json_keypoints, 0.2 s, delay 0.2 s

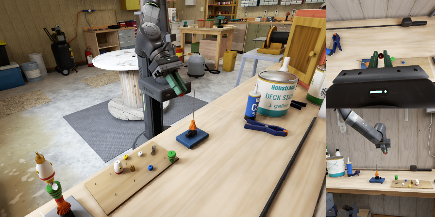R 581 -308 256, 70 10 -71, 18 -98 5, 16. Camera 1022 -670 495, -74 48 -48, 56 82 -4
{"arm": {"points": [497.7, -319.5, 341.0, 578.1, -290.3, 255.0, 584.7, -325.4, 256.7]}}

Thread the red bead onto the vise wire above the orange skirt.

{"arm": {"points": [470.4, -270.1, 353.8, 540.7, -227.8, 264.8, 551.5, -257.3, 264.9]}}
